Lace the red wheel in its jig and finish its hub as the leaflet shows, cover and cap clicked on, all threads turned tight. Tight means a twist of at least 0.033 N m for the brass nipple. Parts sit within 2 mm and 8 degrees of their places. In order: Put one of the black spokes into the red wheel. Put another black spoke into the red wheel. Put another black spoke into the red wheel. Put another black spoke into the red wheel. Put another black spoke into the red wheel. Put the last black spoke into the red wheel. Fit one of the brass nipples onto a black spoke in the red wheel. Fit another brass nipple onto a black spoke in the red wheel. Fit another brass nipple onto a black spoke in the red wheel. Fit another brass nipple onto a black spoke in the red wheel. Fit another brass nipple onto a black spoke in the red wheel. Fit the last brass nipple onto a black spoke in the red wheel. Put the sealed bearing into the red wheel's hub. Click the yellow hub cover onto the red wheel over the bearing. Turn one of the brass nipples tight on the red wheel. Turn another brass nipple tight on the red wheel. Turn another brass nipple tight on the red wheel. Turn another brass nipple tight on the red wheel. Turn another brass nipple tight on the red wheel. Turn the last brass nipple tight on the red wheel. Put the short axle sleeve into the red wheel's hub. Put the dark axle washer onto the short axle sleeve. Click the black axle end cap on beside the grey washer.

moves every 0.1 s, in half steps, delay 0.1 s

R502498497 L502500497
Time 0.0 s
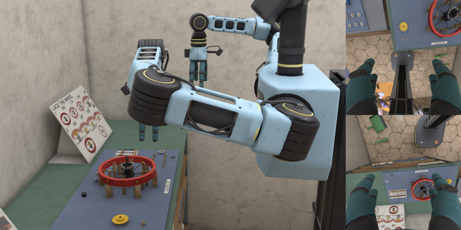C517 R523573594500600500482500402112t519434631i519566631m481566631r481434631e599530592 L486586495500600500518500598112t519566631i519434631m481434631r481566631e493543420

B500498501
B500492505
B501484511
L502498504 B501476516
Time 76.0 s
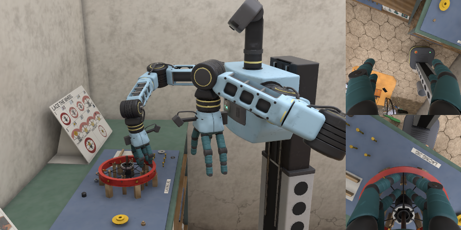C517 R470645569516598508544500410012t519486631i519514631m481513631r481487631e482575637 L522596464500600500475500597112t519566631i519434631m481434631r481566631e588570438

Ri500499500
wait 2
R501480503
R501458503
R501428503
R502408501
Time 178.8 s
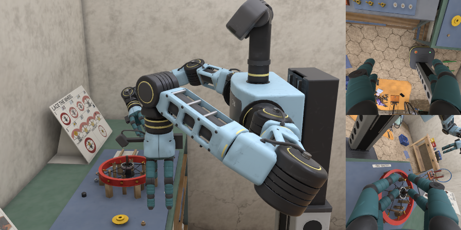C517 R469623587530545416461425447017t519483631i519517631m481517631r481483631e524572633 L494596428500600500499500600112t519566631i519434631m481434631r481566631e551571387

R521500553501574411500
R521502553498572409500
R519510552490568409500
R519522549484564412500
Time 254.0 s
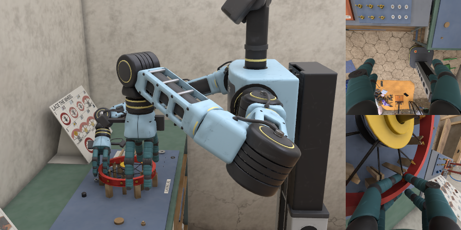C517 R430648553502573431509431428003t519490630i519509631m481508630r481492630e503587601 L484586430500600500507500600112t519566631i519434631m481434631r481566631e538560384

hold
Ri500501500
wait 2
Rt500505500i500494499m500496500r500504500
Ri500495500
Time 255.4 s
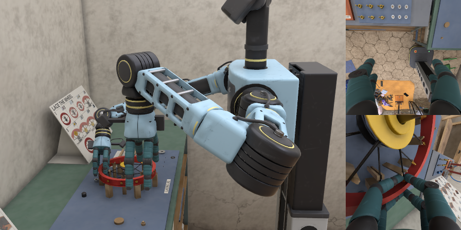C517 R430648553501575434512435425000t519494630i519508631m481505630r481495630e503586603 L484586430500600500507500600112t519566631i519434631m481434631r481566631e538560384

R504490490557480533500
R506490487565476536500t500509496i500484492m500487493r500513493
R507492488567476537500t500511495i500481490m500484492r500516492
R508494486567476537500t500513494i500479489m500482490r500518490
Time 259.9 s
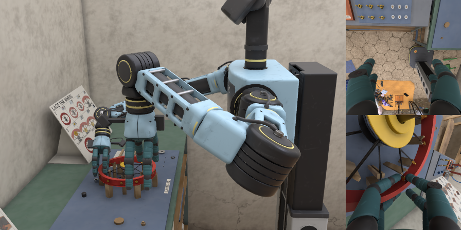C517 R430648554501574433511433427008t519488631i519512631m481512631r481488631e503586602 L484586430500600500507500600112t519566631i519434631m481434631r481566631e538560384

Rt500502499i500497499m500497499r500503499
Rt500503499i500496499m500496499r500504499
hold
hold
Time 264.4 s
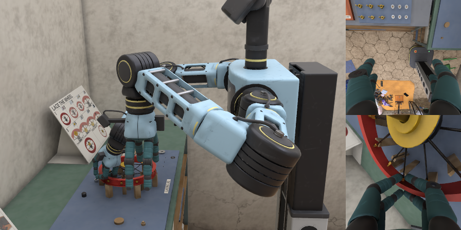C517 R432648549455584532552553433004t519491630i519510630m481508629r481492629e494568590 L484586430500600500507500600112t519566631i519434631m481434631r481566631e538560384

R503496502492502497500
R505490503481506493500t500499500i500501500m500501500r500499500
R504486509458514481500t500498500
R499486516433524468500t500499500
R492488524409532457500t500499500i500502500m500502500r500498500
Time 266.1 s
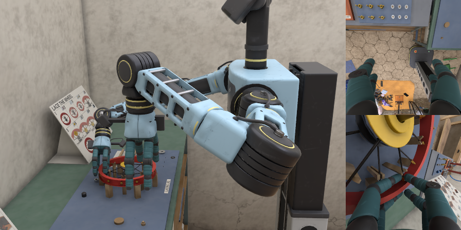C517 R430648553502573431509431428003t519490630i519509630m481508629r481492629e502586601 L484586430500600500507500600112t519566631i519434631m481434631r481566631e538560384

Rr500501500
hold
hold
Rt500503499i500494497m500496498r500504498
Rt500508497i500486493m500488494r500512494
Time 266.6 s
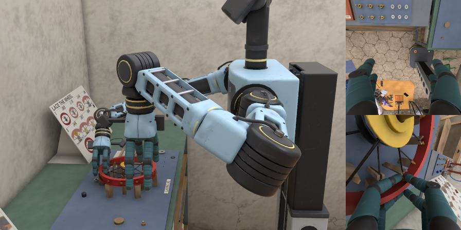C517 R430648553502573431509432428003t519490630i519509630m481508629r481493629e502586601 L484586430500600500507500600112t519566631i519434631m481434631r481566631e538560384

Rt500514494i500478488m500480489r500520489
Rt500510495i500483491m500485492r500515492
R503498502503498502500t500504498i500490496m500493497r500507497
R504496500514496508500t500503499i500492497m500494498r500505498
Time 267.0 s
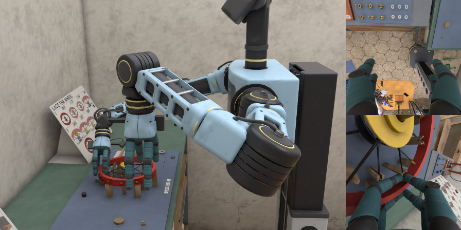C517 R430648553502573431509432428000t519492629i519507629m481505629r481495629e502586601 L484586430500600500507500600112t519566631i519434631m481434631r481566631e538560384

R504494498525492516500
R506492494544486525500
R507492493555480532500t500505498i500489495m500492496r500508496
R508492491564476537500t500506498i500487494m500489495r500511495
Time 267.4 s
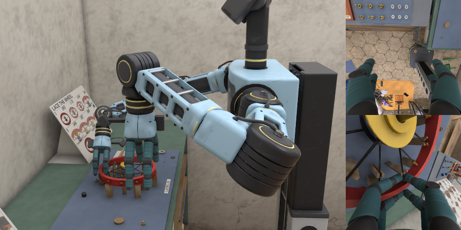C517 R431648553498584445520447418000t519491629i519508630m481506629r481494629e503581605 L484586430500600500507500600112t519566631i519434631m481434631r481566631e538560384

R507494488567476537500t500508496i500484492m500487493r500513493
R507494488567476537500t499509496i500482491m500485492r500515492
R507496488568476535500t499511495i500480489m500483490r500517490
R509498489568474535500t500512494i500478488m500481489r500519489
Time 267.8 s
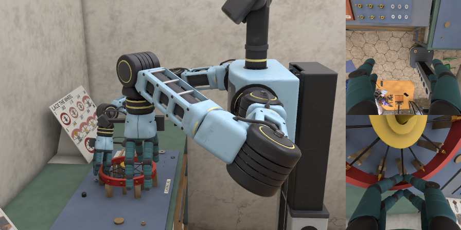C517 R431647552485596476538483409000t519492629i519508630m481506629r481494629e501574605 L484586430500600500507500600112t519566631i519434631m481434631r481566631e538560384

R509500489569474533500i500479488
R509502489570476532500i500478487m500481489r500519489
R509504489570476532500t500512494e466478422
R508506491571476530500
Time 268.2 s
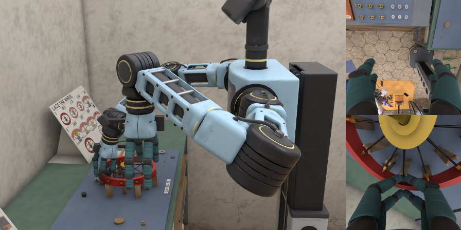C517 R432648550465592516551533421000t519493629i519507630m481505629r481495629e495567595 L484586430500600500507500600112t519566631i519434631m481434631r481566631e538560384

R510506492568478528500
R508506495558482524500
R505504496543488517500
R503502499524492510500i500479488
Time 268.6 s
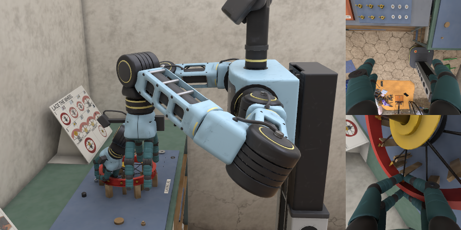C517 R433648549448574543551567447000t519493629i519507630m481505629r481495629e492567582 L484586429500600500507500600112t519566631i519434631m481434631r481566631e538560384

R502500501507498504500t500507497i500486493m500488494r500512494
R502496504486504496500t500503499i500491496m500493497r500507497
R500494504471508489500t500505498i500488494m500491495r500509495
R499494506462512486500t500504499i500490496m500493497r500507497
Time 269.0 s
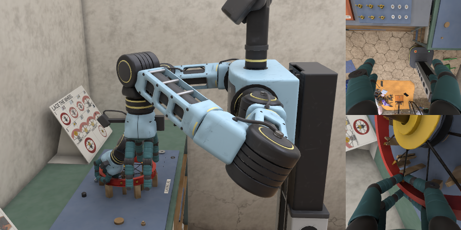C517 R433648549446571546550571450000t519492629i519508630m481506629r481494629e491567581 L484586430500600500507500600112t519566631i519434631m481434631r481566631e538560384

R497494508463512484500t500506497i500487494m500490495r500510495
R499494506474508489500t500508497i500485493m500488494r500512494
Rt500510495i500483491m500485492r500515492
Rt500511495i500480489m500483490r500517490
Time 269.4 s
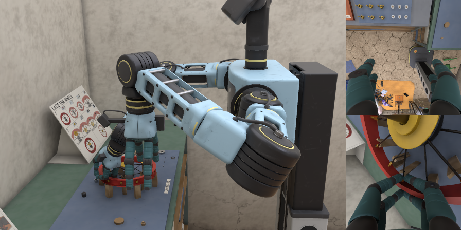C517 R433648549455583534552555435000t519492629i519507630m481506629r481494629e493567589 L484586430500600500507500600112t519566631i519434631m481434631r481566631e538560384

R502498501497500501500i500479488m500482490r500518490
Rt499506498i500486493m500489495r500511495
Rt499503499i500491496m500494497r500506497
hold
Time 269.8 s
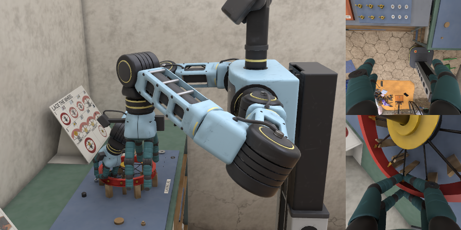C517 R433648549455584532552553433000t519492630i519507630m481506629r481494629e493567590 L484586430500600500507500600112t519566631i519434631m481434631r481566631e538560384

Rt500502499i500496498m500497498r500503498
Rt501500500i500500499m500500499r500500499
Rt501499500i500501500m500501500r500499500
hold
R502496504492502497500
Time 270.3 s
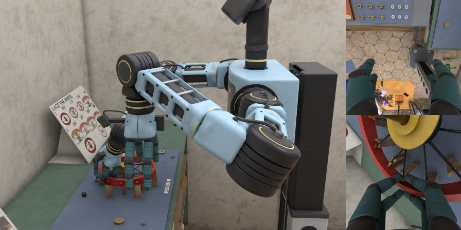C517 R432648549455584532552553433003t519490630i519509630m481507629r481493629e493567590 L484586430500600500507500600112t519566631i519434631m481434631r481566631e538560384

R504490505481506493500t500499500i500501500m500501500r500499500
R504486509458514481500
R499484516433524468500m500501500r500499500
R495488523409532457500t500499500i500502500m500503500r500497500
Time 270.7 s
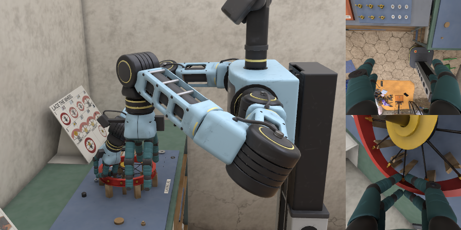C517 R433646550463590521551539423005t519489630i519510630m481508629r481492629e496567597 L484586430500600500507500600112t519566631i519434631m481434631r481566631e538560384

R489492529396538452500m500503501r500497501
R487500529391538449500
R488506528393538448500t499499501r500498501
R490512520408532455500m500501501
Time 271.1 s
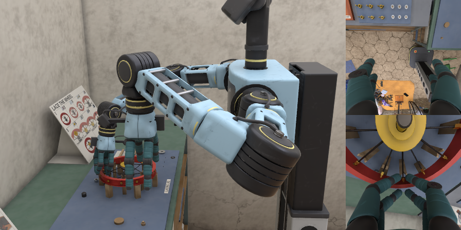C517 R432646552487596477538484409007t519489630i519512630m481511630r481489630e501573606 L484586430500600500507500600112t519566631i519434631m481434631r481566631e538560384

R493514512426526464500i500501501m500501501r500499501
R497514505450518474500m500501501r500499501
R500510500468510483500t500502500i500499500m500499500r500501500
R501504498484506492500t500502499i500496499m500496499r500503499
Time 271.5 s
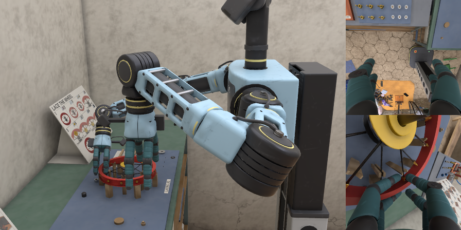C517 R431648554501576435512435425009t518488631i519513631m481512631r481488631e503585602 L484586430500600500507500600112t519566631i519434631m481434631r481566631e538560384

Rt500503499i500495498m500495498r500505498
Rt500502499m500495498
Ri500497499
hold
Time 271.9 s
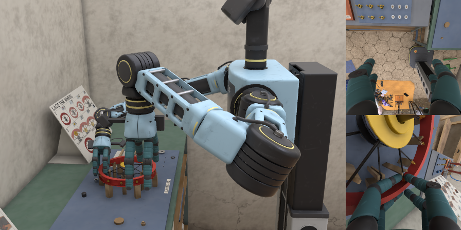C517 R430648554502573431509432428003t518490630i519510630m481508630r481492629e503586602 L484586430500600500507500600112t519566631i519434631m481434631r481566631e538560384

Rm500499500
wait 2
Rt500503499i500495498m500496499r500504499
Rt500506498i500490496m500492497r500508497
R503500499503498502500t500507497i500489495m500490495r500510496
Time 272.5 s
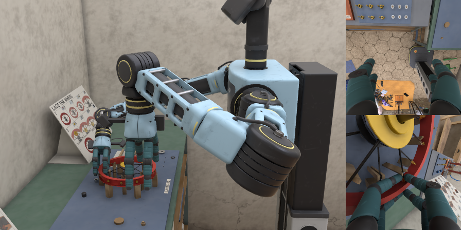C517 R430648554501573431509432428002t518491630i519509630m481506629r481493629e503586602 L484586430500600500507500600112t519566631i519434631m481434631r481566631e538560384

R503498499512496507500t500505498i500492496m500494497r500507497
R502496497525492516500t500505498i500491496m500493497r500507497
R504492493544486525500
R506492490557480533500
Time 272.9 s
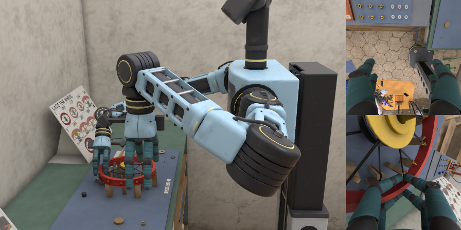C517 R430648553500577436513437424000t518492629i519509630m481506629r481494629e503584603 L484586430500600500507500600112t519566631i519434631m481434631r481566631e538560384

R507492488564478537500t500506498i500489495m500491496r500509496
R507494488567476537500t500504498i500491496m500493496r500507497
R507494488568476535500t500505498i500490496
R508496486568474535500i500489495m500491496r500509496
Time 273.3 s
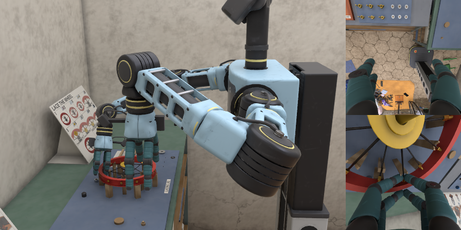C517 R431647552487595471535478409000t518492629i519509630m481506629r481494629e501573605 L484586430500600500507500600112t519566631i519434631m481434631r481566631e538560384

R507498488569474533500t500507497i500486494m500489495r500511495
R507500488569476533500t500509496i500484492m500486493r500514493e470462446
R509502489570476532500t500511495i500482491m500484491r500516491e468466433
R509504489570476532500t500512494i500480489m500482489r500518490
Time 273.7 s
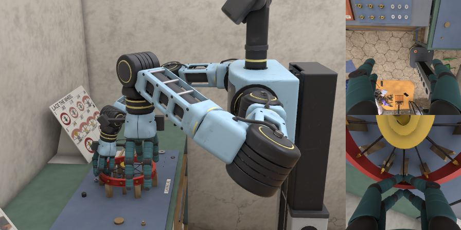C517 R432647550470595508549522416000t518492630i519508629m481505629r481494629e496566597 L484586430500600500507500600112t519566631i519434631m481434631r481566631e538560384

R509506489571476530500t500513493i500479488m500481488r500519489
R508508491569478529500m500481489
R507508493558482524500
R505506496543486517500t500513494
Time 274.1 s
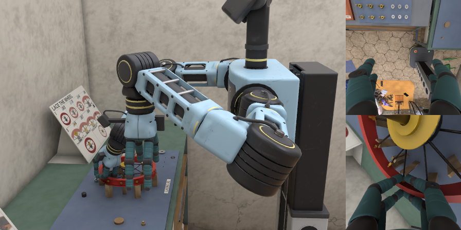C517 R433648549453581536552558437000t519493629i519507629m481505629r481494629e493565587 L484586430500600500507500600112t519566631i519434631m481434631r481566631e538560384

R504504498524492510500
R502500501508498503500
R501498503487506494500
R499496506471510489500t500512494i500480489m500482490r500518490
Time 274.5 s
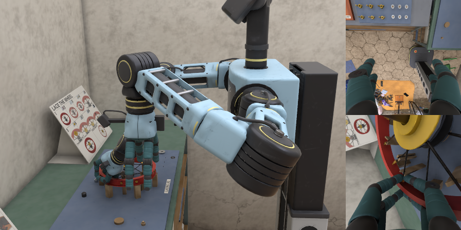C517 R433648549445569547550572453000t519493629i519507629m481505629r481494629e491567580 L484586430500600500507500600112t519566631i519434631m481434631r481566631e538560384

R497494508462512486500t500507497i500487494m500489494r500511494
R497494508462512486500i500488495m500490495r500510495
R499496506473508490500t500509496i500486493m500487493r500513493
Rt500510495i500483491m500484492r500516492
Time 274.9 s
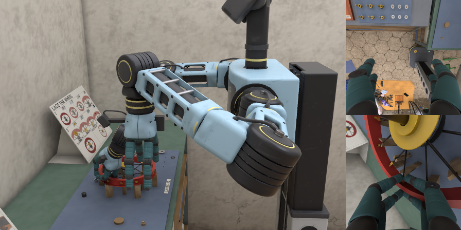C517 R432648549453581536552558437000t519492629i519508630m481505629r481494629e493566587 L484586430500600500507500600112t519566631i519434631m481434631r481566631e538560384

R502498501t500511495i500482490m500484491r500516491
Rt500506498i500489495m500491496r500509496
Rt500504499i500492496m500494497r500506497
hold
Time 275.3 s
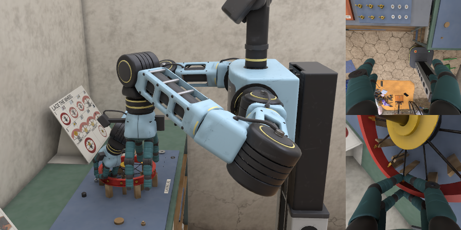C517 R432648549455584532552553433000t519493629i519508630m481505629r481494629e493566589 L484586430500600500507500600112t519566631i519434631m481434631r481566631e538560384

Rt500503499i500496499m500496499r500503499
Rt500501500i500499500m500499500r500501500
Rt500499500i500502500m500502500r500499500
Rt500499499
